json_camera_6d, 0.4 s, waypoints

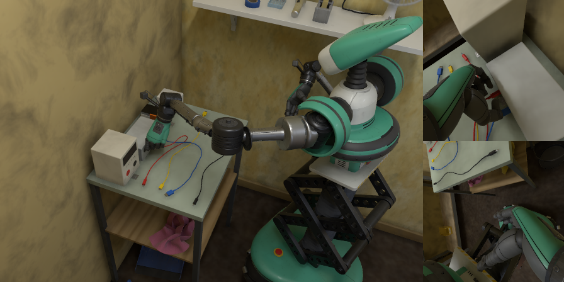R 364 -116 1600, 5 84 -54, -66 44 61, 96, tips 15 -12 123, 21 106 124, 4 106 125, -13 107 122, -28 104 102. L -229 5 1523, -13 40 91, 41 -81 42, 15, tips 17 -26 106, 17 -68 107, 6 -43 74, -10 -41 63, -21 -39 58. Base. Camera 1901, 6 -73 -68
{"right": {"position": [0.364, -0.116, 1.600], "rotation": [-0.749, -0.326, -0.577, -0.661, 0.437, 0.611], "gripper": 0.096, "thumb": [0.015, -0.012, 0.123], "index": [0.021, 0.106, 0.124], "middle": [0.004, 0.106, 0.125], "ring": [-0.013, 0.107, 0.122], "little": [-0.028, 0.104, 0.102]}, "left": {"position": [-0.229, 0.005, 1.523], "rotation": [-0.902, -0.426, 0.064, 0.412, -0.810, 0.418], "gripper": 0.015, "thumb": [0.017, -0.026, 0.106], "index": [0.017, -0.068, 0.107], "middle": [0.006, -0.043, 0.074], "ring": [-0.010, -0.041, 0.063], "little": [-0.021, -0.039, 0.058]}, "base": [0.000, 0.000, 0.000]}

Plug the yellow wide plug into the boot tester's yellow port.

{"right": {"position": [0.365, -0.116, 1.600], "rotation": [-0.749, -0.326, -0.577, -0.661, 0.436, 0.611], "gripper": 0.096, "thumb": [0.015, -0.012, 0.123], "index": [0.021, 0.106, 0.124], "middle": [0.004, 0.106, 0.125], "ring": [-0.013, 0.107, 0.122], "little": [-0.028, 0.104, 0.102]}, "left": {"position": [-0.179, -0.030, 1.524], "rotation": [-0.833, -0.537, 0.136, 0.543, -0.746, 0.386], "gripper": 0.015, "thumb": [0.017, -0.025, 0.106], "index": [0.017, -0.068, 0.107], "middle": [0.006, -0.043, 0.075], "ring": [-0.010, -0.041, 0.065], "little": [-0.021, -0.039, 0.059]}, "base": [0.000, 0.000, 0.000]}
